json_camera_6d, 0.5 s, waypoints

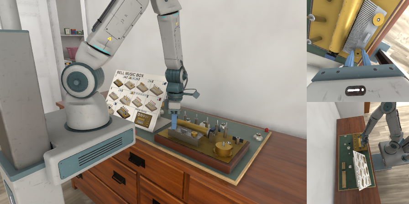R 91 101 842, 0 95 31, -15 31 -94, 23. Base. Camera 462, 0 -95 -31
{"arm": {"position": [0.091, 0.101, 0.842], "rotation": [0.989, 0.045, -0.140, -0.147, 0.309, -0.940], "gripper": 0.023}, "base": [0.000, 0.000, 0.000]}

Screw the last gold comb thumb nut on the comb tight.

{"arm": {"position": [0.092, 0.101, 0.841], "rotation": [0.281, 0.296, -0.913, -0.960, 0.084, -0.268], "gripper": 0.000}, "base": [0.000, 0.000, 0.000]}
